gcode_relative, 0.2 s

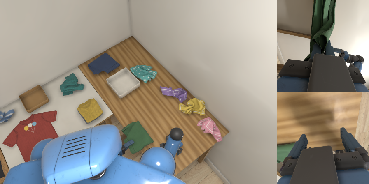R 351 -318 892, 0 0 -100, -76 -65 0, 94. L 384 -37 813, 64 -76 -7, 4 -6 100, 14. Base. Camera -149 -208 2378, 52 9 -85, 10 -99 -5

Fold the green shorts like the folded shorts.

T2 G91 G1 X-0.5 Y-1.2 Z4.1 A1.3 B1.0 C0.0 S0.2
